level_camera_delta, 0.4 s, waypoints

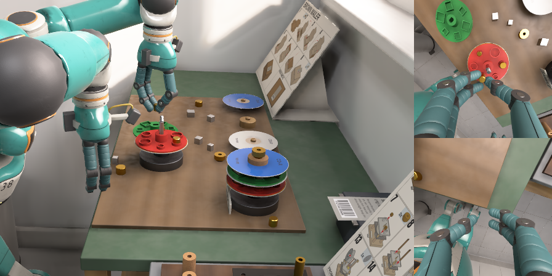R -179 470 803, 0 100 0, 38 0 -93, 19, tips 0 -19 146, 12 18 147, -12 17 146. L -91 417 1044, -2 100 6, 82 5 -56, 2, tips 0 11 145, 12 -11 147, -12 -6 146. Base. Camera 567, 2 43 90, 100 -5 0

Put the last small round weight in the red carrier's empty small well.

R500500500500500500499t500500500i500500500m500500500 L512543458500497500498t500496498i500506498m500500500 B500500500
